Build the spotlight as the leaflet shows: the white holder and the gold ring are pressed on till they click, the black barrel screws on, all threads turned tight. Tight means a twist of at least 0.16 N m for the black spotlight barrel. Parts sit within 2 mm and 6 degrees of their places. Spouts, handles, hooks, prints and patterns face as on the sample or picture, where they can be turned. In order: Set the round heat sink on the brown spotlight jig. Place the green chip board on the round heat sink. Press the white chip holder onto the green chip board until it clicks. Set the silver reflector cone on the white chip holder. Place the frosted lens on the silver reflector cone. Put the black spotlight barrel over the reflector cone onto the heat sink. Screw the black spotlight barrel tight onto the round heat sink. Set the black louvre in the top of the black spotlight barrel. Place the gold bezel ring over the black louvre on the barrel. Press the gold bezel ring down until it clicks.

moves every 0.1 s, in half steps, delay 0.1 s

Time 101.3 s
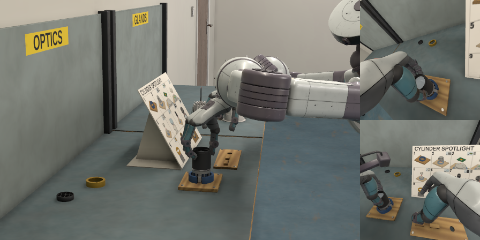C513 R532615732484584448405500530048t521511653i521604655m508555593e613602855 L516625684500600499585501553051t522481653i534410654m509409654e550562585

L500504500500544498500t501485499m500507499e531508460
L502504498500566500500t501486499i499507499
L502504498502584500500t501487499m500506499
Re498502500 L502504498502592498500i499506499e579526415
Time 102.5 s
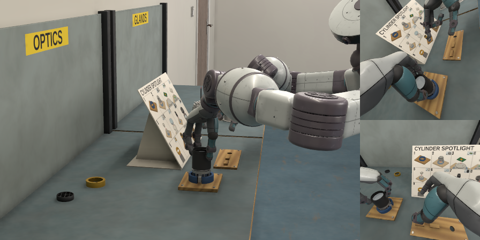C513 R532615732484584447405500530048t521511653i521604655m508555593e614601855 L516625684499600499551499414051t522481653i534409655m509409655e575571558

L500504498500572498500e475498516
L500504500500574498500
L498504500498576498500
L498504498498584496500e445498547
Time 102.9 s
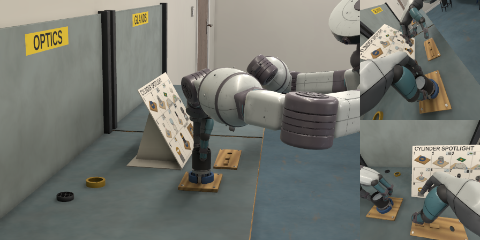C513 R532615732484584448405500530048t521511653i521604655m508555593e613601855 L516625684499600499499499400051t522481653i533409655m509409655e571571561

L500504498498590496500t499491499i499505499m501504499
L500504500498580498500t500496500i500502500m500502500
L500502500498562498500t501500500i500499500m499500500e453496549
L500502500498538498500t500501500m500499500
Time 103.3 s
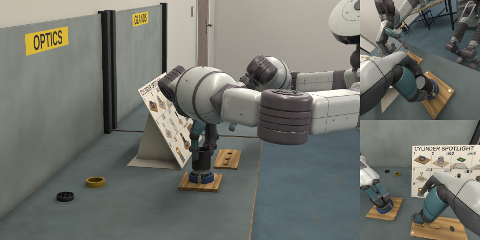C513 R532615732484584448405500530048t521511653i521604655m508555593e613601855 L517625683500600500443500418052t522482654i534409655m509409655e560572571

Li500499500m500499500
L500500500t499501500i500499500m500498500
Lt499502500i500498500m500498500
L500498500500486500500t499505500i500493500m500493500
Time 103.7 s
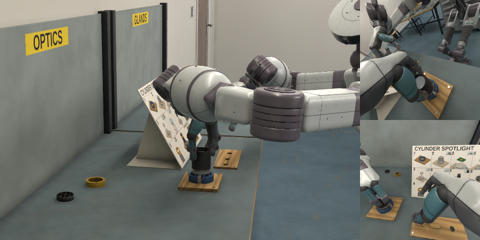C513 R532615732484584448405500530048t521511653i521604655m508555593e613601855 L517625683500600499434500425056t522483654i534407655m509407655e556571575

L500500500500466500500t499504500i500492500m500493500
L500500500500442502500t500501500i500494500
L500500500500420502500t500498500i500498500e556496445
L500498500502414502500
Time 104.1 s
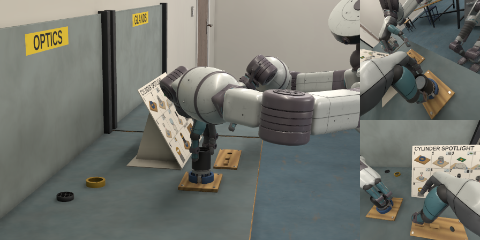C513 R532615732484584447405500530048t521511653i521604655m508555593e614601855 L516625684500600498462498408066t522487654i534400655m509400655e561571570

L500498500502416502500
L500500500502422502500
L500500500504426502500e538498468
L500500500504428502500
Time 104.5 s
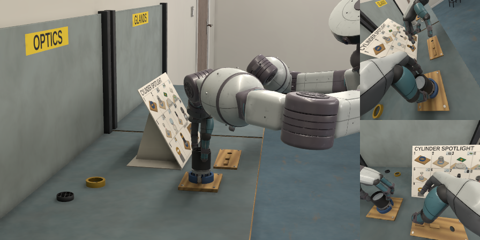C513 R532615732484584447405500530048t521511653i521604655m508555593e614601855 L516625683500600498522498403065t522485654i534400655m508400655e572571561

L500498500502430502500
L500500500500430502500
L500500500500430502500
L498502502500426502500
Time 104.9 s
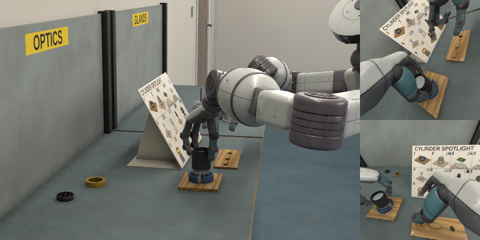C513 R532615732484584447405500530048t521511653i521604655m508555593e614601855 L516625683501600499569499428065t522485654i534400655m508400655e576571558

L498500500500422502500
L498500500500416502500
L500500502498410502500
Re498500500 L500502502498406502500e421476579
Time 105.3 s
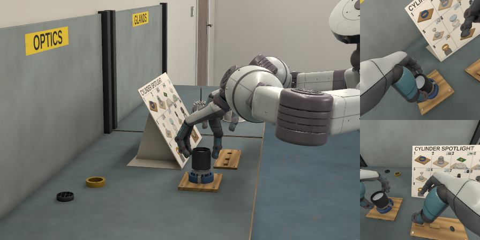C513 R532615732484584448405500530048t521511653i521604655m508555593e614601855 L516625683501600500598499480065t522485654i534400655m508400655e569570563

Re498502500 L498500502498408502500e420464589
L498498502496420502500t500496500i500504500m501504500e431464584
L500498500496436502500t500495500i500505500m501505500
L502500498496458500500i500505500m500505500
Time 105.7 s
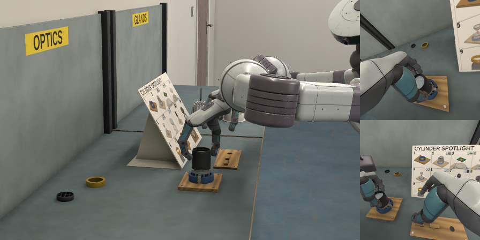C513 R532615732484584448405500530048t521511653i521604655m508555593e613601855 L516625684500600501591500542061t522483654i534402655m509401655e554564579

L502500500496482500500t499496500i500505500m500506500
L500500500t499496500i500505500m500506500
Lt500501500i500505500m500501500
Lt500498499i500501500m500502499
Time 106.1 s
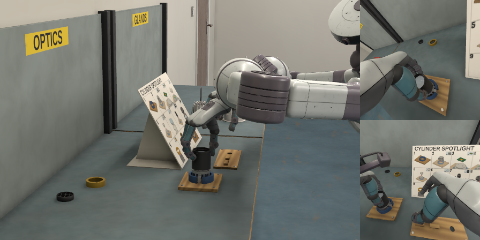C513 R532615732484584448405500530048t521511653i521604655m508555593e613601855 L516625684500600499584501554053t521480654i534407655m509406655e549563585

L500502500500510500500t500494499i500502500m500503499
L500502500500530500500t500490498i499503499m500505498e522500471
L500500500500554498500t500490499
L502500500500576498500t501489499i499505499m500506499
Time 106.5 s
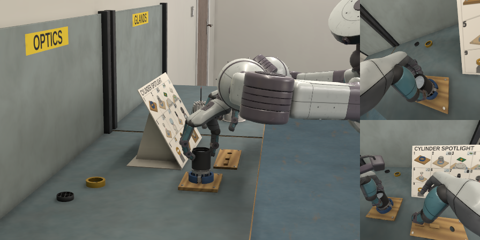C513 R532615732484583447405500530048t521511653i521604655m508555593e613601855 L516625684500600499592501540052t521480653i534408655m509406654e551563583

L502500500502590500500e575526417
L500500498502596500500
L500500498502592500500t500490499
Re500500502 L500500498502584498500e564518446
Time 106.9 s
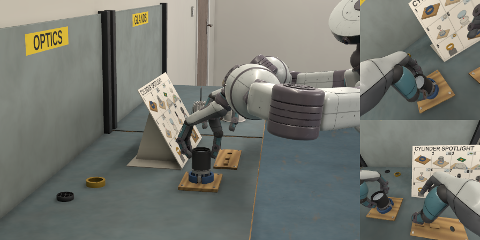C513 R532615732484584447405500530048t521511653i521604655m508555593e614601855 L516625684500600498597499475052t522480653i533408654m509407655e565567567

L500500498504580498500
L500498500504576498500
L500498500502572498500
L498500500502570498500
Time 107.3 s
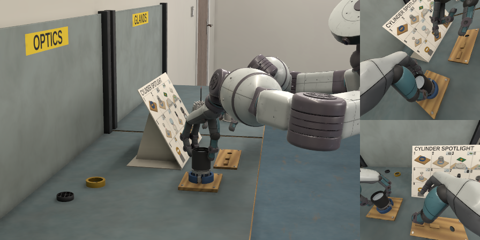C513 R532615732484584447405500530048t521511653i521604655m508555593e613601855 L516626684500600498566499425052t522480653i533408654m509407655e575571558

Re500498500 L498500500502568498500e494498506
L500498500500568498500
L500498500500572498500
L498500500500576498500
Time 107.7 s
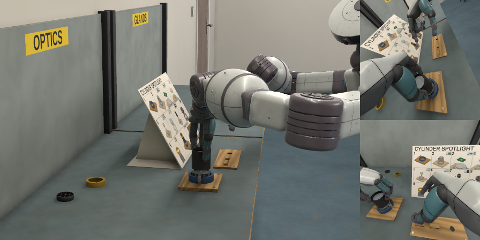C513 R532615732484584448405500530048t521511653i521604655m508555593e613601855 L516626683499600498519499402052t522480653i533408654m509407655e574571559

L500500500500582498500e449498543
L500500500498588498500
L500498500498586498500t499494499i500502499m500503499
L500500502498570496500t500499500i500501500m500501500e449498551
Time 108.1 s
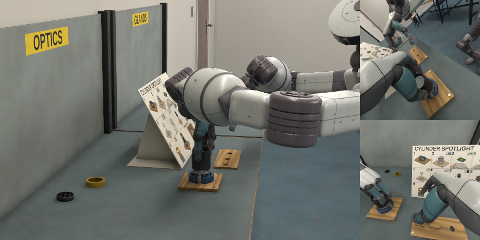C513 R532615732484584448405500530048t521511653i521604655m508555593e613601855 L517626683499600500458499409052t522480653i533408654m509407655e564572567

L500500500498546498500t500501500i500499500m500499500
L500498500498522498500
L500498500t499501500i500499500m500499500
Li500499500m500498500
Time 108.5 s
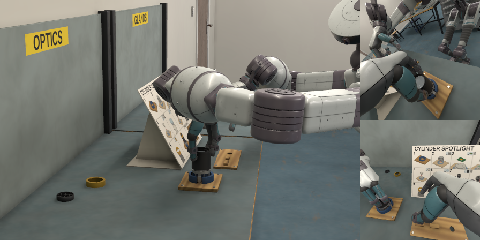C513 R532615732484584448405500530048t521511653i521604655m508555593e613601855 L517625683500600500434500425055t523482653i534407655m509406655e557572575

L500498502498494500500t499504500i500495500m500496500
L500498502500474500500t499505500i500494500m500494500
L500500500500452502500t499504500e534494464
L500500498500428502500t499501500i500497500
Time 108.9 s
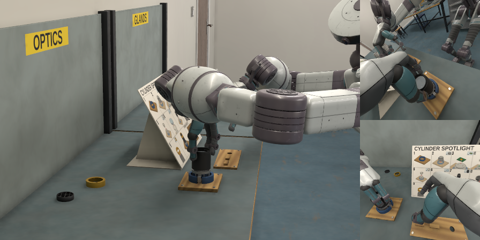C513 R532615733484584447405500530048t521511653i521604655m508555593e613601855 L516625684500600499445499417064t522486653i534402655m509401655e558572574

L500498500502414502500t500498500
L500500500504414500500t500498500
Re500500502 L500500500502420500500e551496457
L500500500502424502500
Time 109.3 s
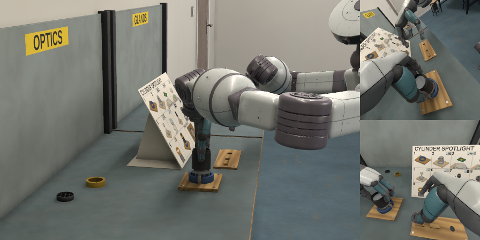C513 R532615732484584447405500530048t521511653i521604655m508555593e614601855 L516625683501600498503498400065t522485653i534400655m509399655e569572563

L500498502502428502500
L502498500502430502500
L500500498502430502500
L500502500502430502500e502494500
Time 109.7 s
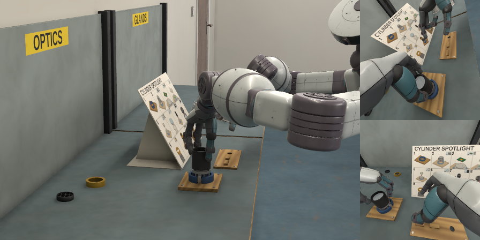C513 R532615732484584447405500530048t521511653i521604655m508555593e613601855 L516625683501600499554498416064t522485653i534400655m509399655e575571558

L500502500500428502500
L500500502500422502500e469500522
L498500502500416502500
L498502500498412502500
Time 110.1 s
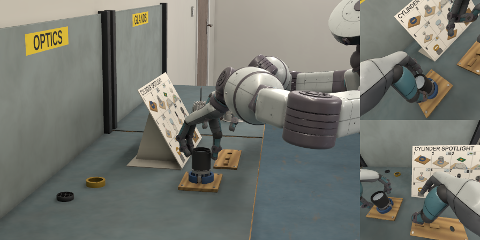C513 R532615732484584448405500530048t521511653i521604655m508555593e613601855 L516626683501600500591499458064t522485653i534400655m509399655e573570560

L498500500498408502500
L500500502498408502500e417474585
L500500502496412502500t500498500i500502500m500503500e424460589
L500500500496428502500t500495500i500505500m500506500
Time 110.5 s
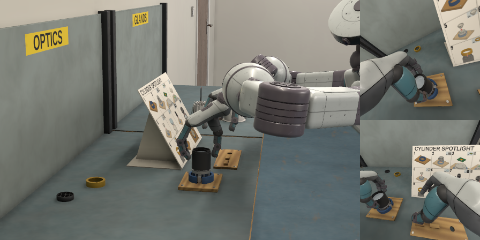C513 R532615732484584448405500530048t521511653i521604655m508555593e613601855 L516625684500600501597499525064t522485653i534400654m509399655e559568573

L500500500496450502500
L500500500496474500500t500495500i500505500m500506500
Lt500496500i500505500m500506500
Lt500501500i500505500m500501500
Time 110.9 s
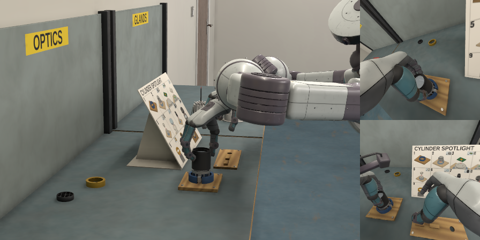C513 R532615732484584448405500530048t521511653i521604655m508555593e613601855 L516626684500600499585500553055t522480654i534406655m509405655e549564585

L500500498500500500500i500501500
Lt500496499m500503499
L500500500500504500500t500491499i500502500m500505499
L500500502500522500500t500489498i499504499m500506498e515496481
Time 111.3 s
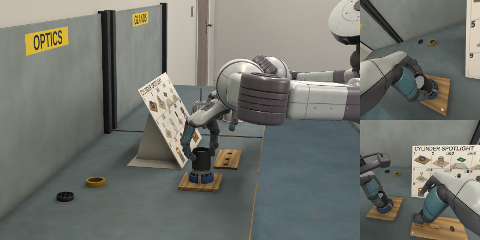C513 R532615732484584448405500530048t521511653i521604655m508555593e613601855 L516626684500600499585501553054t522481653i534407655m509406655e549564585

L500500502500542500500t500490499
L502498500500568500500t500490499i499505499m500507498
L502500498500586498500i500504500e571518416
L500500498502594498500m500506499
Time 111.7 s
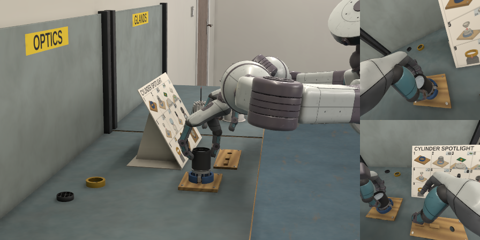C513 R532615732484583447405500530048t521511653i521604655m508555593e613601855 L516626684500600498599500517052t522480653i533408654m509406654e555565577

L502498498502594500500
L502498498502588500500
L500500498504582498500e553516453
Re498508498 L500498498504576498500
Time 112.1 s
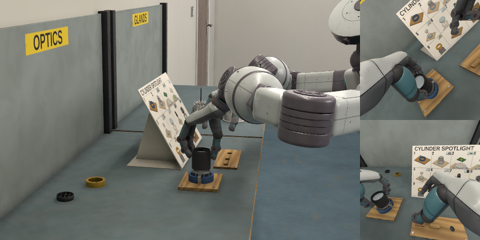C513 R532615732484584447405500530048t521511653i521604655m508555593e614601855 L516626684500600497587499451052t522479653i534408655m509406655e570570562

L500498498502572498500
L498498500502570498500e508504493
L498498502502570498500
L500500500502570498500
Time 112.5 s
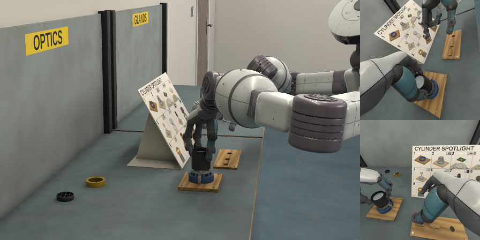C513 R532615732484584448405500530048t521511653i521604655m508555593e613601855 L516626683499600498549499413052t522479653i534408655m509406655e575572558

L500500500500572498500
L500500500500574498500e464496528
L500500502500578498500
L500498500498584498500
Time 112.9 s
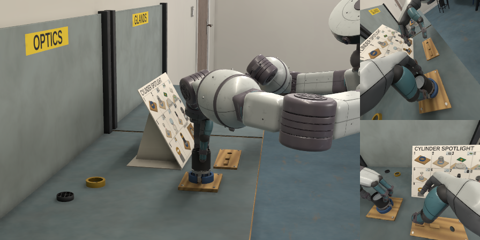C513 R532615732484584448405500530048t521511653i521604655m508555593e614601855 L516626683499600499496499400052t522479653i534408655m509406655e571572561

L500500500498590498500t499492499i499503499m500505499e438498556
L500500502498576496500t500497500i500501500m500502500
L500498502498556496500t500501500i500499500m500499500
L500498500498532498500
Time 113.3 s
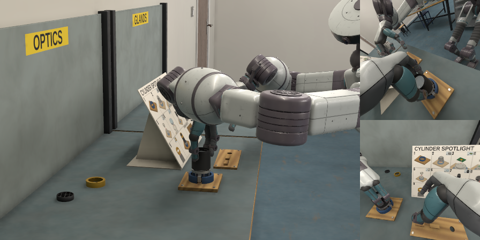C513 R532615732484584448405500530048t521511653i521604655m508555593e613601855 L516626683500600500441500419053t523480653i534408655m509406655e560572572

Li500499500m500499500
Lt499501500i500499500m500499500
L502498500t499502500i500497500m500497500
L500498502500484500500t499505500i500493500m500494500
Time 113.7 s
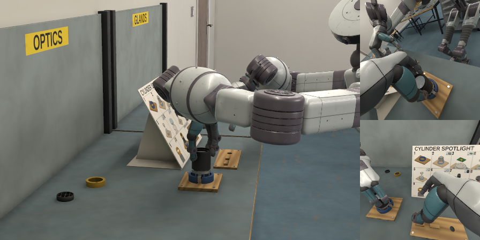C513 R532615732484584448405500530048t521511653i521604655m508555593e613601855 L517626683500600499434500425056t523482653i534406655m509405655e556572575

L500500502500462500500t499505500e528494470
L500500500500436500500t499503500
L500498500500416502500t499500500
L500500500502412502500t500498500
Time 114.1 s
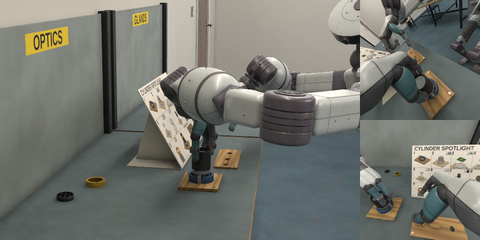C513 R532615732484584447405500530048t521511653i521604655m508555593e614602855 L516626684500600498465498406067t522487653i534400655m509399655e561572570

L500500500504418502500t500498500e553498455
L500500500502424502500
L500498500502428502500
L500500500502428502500
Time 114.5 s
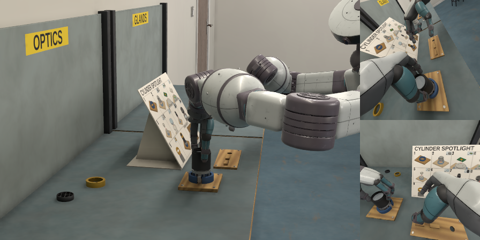C513 R532615732484584447405500530048t521511653i521604655m508555593e613602855 L516626683500600498525498403065t522485653i534400655m509399655e572571560

L500500500502430502500e515496489
L500500500502430502500
L500500500500428502500
L500502500500424502500
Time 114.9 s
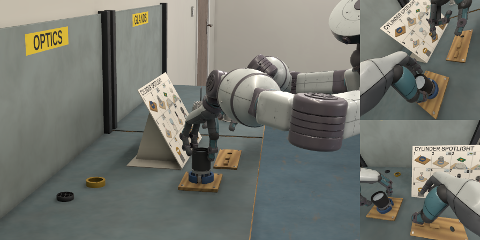C513 R532615732484584447405500530048t521511653i521604655m508555593e614601855 L516625683501600499571499429065t522485653i534400655m509399655e575571558

L498500502500420502500
L498500502500414502500e443484547
L500502502498408502500
Re500500502 L500502502498406502500e419472581
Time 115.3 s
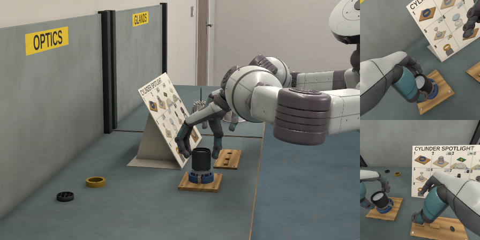C513 R532615732484584448405500530048t521511653i521604655m508555593e614601855 L516626683501600500599499484065t522485653i534400655m509399655e568569564

L498502502498408502500t500499500i500501500m500502500
L498498500496422502500t500496500i500505500m500505500
L500498500496440500500t500495500m500506500e448486565
L502500498496466500500i500505500m500506500
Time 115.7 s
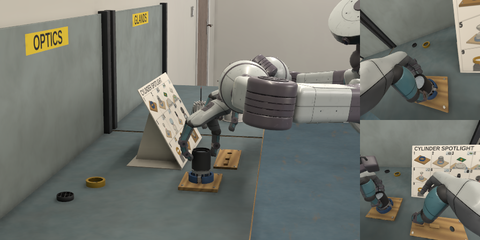C513 R532615732484584448405500530048t521511653i521604655m508555593e613601855 L516626684500600501589500545060t522483653i534402655m509402655e553565580

L502502500496488500500t500496500i500505500m500506500
L500502500t500501500i500506500m500501500
Li500506500
Lt500499500i500501500m500502499
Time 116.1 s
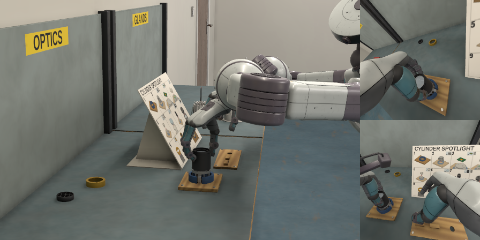C513 R532615732484584448405500530048t521511653i521604655m508555593e614601855 L516626684500600499584501554054t522481654i534408655m509405655e549564585

L500500500500516500500t500493499i499501499m500504498
L502500500500536500500t500490499i499503499m500506499
L502500500500562498500t500490499i499505499m500506499e548506441
L502500500500582498500
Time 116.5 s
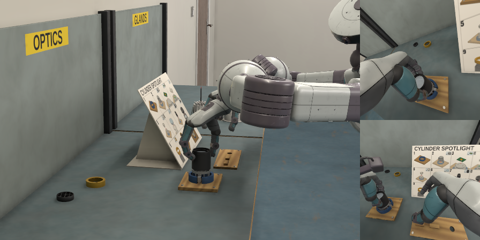C513 R532615733484583447405500530048t521511653i521604655m508555593e614601855 L516626684500600499593500537052t522480653i534408654m509406655e551565582

L502500498502592500500m500506499
L502500498502594500500t499491499e581526417
L500500498502590500500
L500500498504584498500
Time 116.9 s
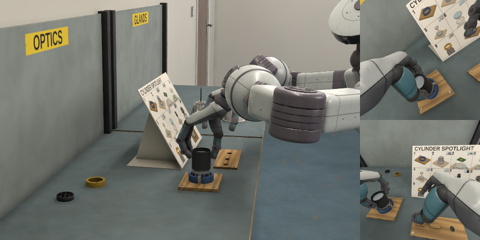C513 R532615732484584447405500530048t521511653i521604655m508555593e614601855 L516626684500600497595499470052t522480653i534409654m509407655e566569566

L500500498504578498500
L500500498502574498500
L500500498502572498500e513502489
L498500500502570498500
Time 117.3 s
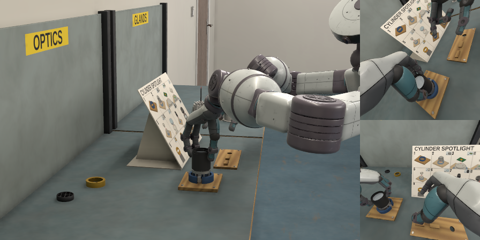C513 R532615732484584447405500530048t521511653i521604655m508555593e614601855 L516626684500600498563499422052t522480653i534409654m509407655e575572558

L498498500502570498500
L498500500500570498500
L498500500500572498500e466496526
L500500500500578498500
